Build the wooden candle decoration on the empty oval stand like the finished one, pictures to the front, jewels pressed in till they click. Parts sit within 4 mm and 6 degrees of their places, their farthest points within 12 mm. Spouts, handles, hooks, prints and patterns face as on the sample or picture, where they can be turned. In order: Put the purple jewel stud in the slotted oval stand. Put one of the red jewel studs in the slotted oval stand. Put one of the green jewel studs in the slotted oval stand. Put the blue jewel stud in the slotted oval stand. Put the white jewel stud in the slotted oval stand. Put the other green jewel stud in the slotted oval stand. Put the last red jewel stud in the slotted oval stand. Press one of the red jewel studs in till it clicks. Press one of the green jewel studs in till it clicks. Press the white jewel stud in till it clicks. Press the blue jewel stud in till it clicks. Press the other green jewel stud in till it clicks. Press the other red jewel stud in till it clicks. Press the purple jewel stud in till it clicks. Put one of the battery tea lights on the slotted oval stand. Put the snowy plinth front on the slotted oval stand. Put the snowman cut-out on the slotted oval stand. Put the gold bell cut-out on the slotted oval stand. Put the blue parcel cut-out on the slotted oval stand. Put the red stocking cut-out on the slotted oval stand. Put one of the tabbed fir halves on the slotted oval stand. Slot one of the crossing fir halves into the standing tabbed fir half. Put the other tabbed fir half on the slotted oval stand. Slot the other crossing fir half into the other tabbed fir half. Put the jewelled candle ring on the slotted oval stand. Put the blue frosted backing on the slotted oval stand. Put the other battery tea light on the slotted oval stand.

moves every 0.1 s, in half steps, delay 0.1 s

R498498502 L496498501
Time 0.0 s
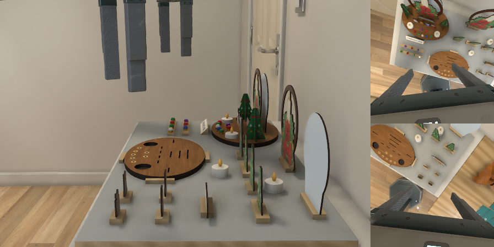C515 R478528412500600500540500408128e439431342 L495526522500600500540500408128e429473574

hold
R498498498500502500500
R499496492500506498500
R502496486500512498500
R503496480500518498500
R506496473500524498500
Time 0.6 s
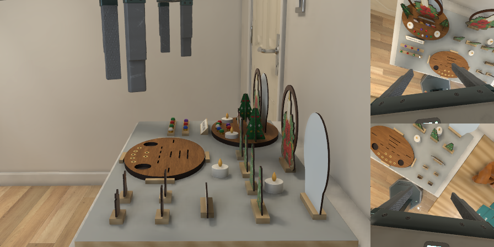C515 R478528411500600500536500407128e438432341 L495526522500600500540500408128e429473574

R506496467500530498500
R509496461503536496500
R510498457503540496500e475534462
R510500453503544496500e473540460
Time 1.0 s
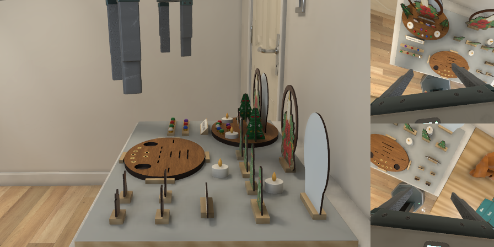C515 R480528405502600501519501402128e434435336 L495526522500600500540500408128e429473574

R509504451502550498500e475544460
R509506449504554499500e473550460
R507510448504556499500e473556460 L498498502
R507516450506558501500e475564460
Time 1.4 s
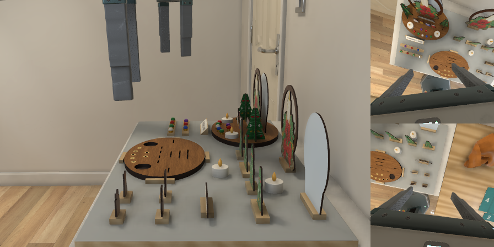C515 R481529398503600503496503400128e429443329 L495526522500600500540500408128e429473574

R504520454506560501500e479568463
R506526458506562503500e484574466
R504530466505562505500e492580471
R506534473507562505500e495586475
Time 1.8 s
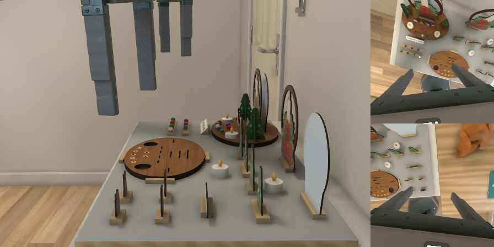C515 R483532391503600505465506407128e425453323 L495526522500600500540500408128e429473574

R505536480507562507500e499590478
R508538489507560507500e508596485
R508540499505558509500e517598490
R511540508505558509500e528600500
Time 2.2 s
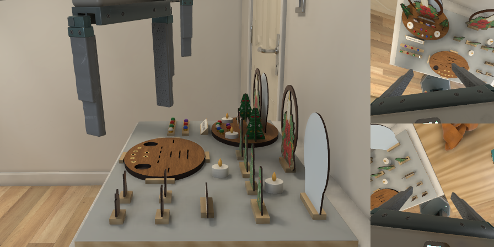C515 R484538388502600509436508423128e425466320 L495526522500600500540500408128e429473574

R512540516503556510500e534598504
R515538524503552508500
R516534530501550508500
R519530537499546508500e549582525 Le501502494
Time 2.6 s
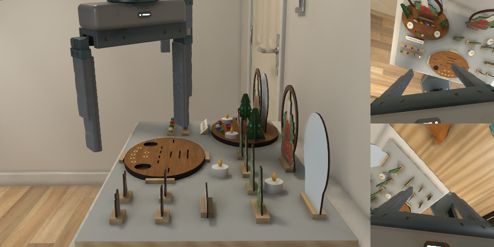C515 R487545391499599511415505448128e429478321 L495526522500600500540500408128e429473574

R521526541497544508500e555576529
R522520545497542508500e556564534
R526516548495540505500e561554540
R524512548494536503500e561542542
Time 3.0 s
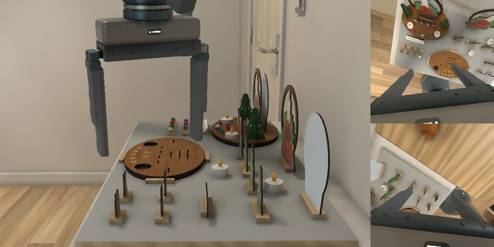C515 R490548396498599510406501466128e437489326 L495526522500600500540500408128e429473574

R524508546492534503500e561536544
R522502545492530501500e557530544
R523498541492528501500e555522544
R521496539492526499500e549516541
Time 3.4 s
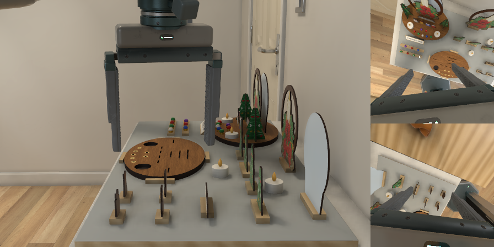C515 R494550403497600507401498483128e446493332 L496526522500600500540500408128e429473574

R519494537492522497500e545510538
R518492533492520497500e540504534
R516490528494518497500
R513490524494514497500
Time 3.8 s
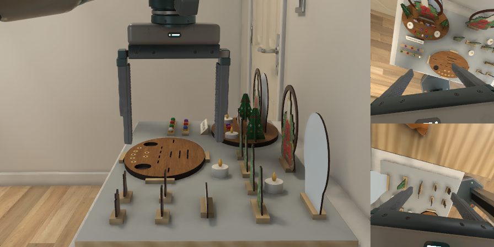C515 R497550408499600503400499495128e452494337 L495526522500600500540500408128e429473574

R512492520496512497500
R506492515496508497500
R505494511
R501494506498504500500
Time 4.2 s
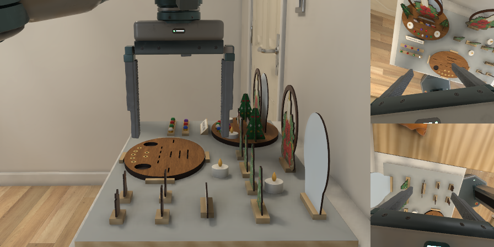C515 R499549411500600501400500502128e455495340 L495526522500600500540500408128e429473574

hold
hold
hold
hold
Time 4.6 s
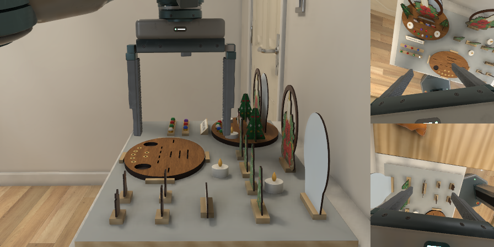C515 R500548411500600500400500503128e455495341 L495526522500600500540500408128e429473574

hold
R496498501
R494496501
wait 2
R496496501
hold
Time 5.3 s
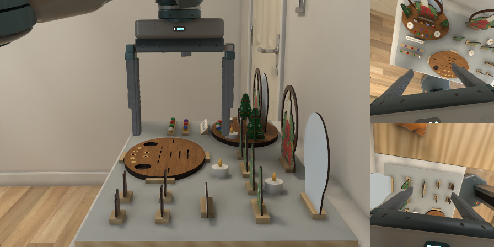C515 R499548412500600500400500503128e455495340 L495526522500600500540500408128e429473574

hold
L497504508500494500460
L498512514500488500460
L500528530500476500460
L502542543500464500460
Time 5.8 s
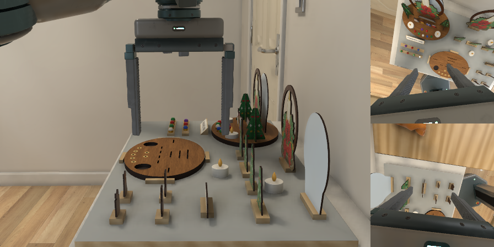C515 R499548412499600500400499503128e455495340 L496527523500600500543500410086e429474575

L505552553500456498460
L506556559500450498477
L506560561500448498500
L506560561500448500500
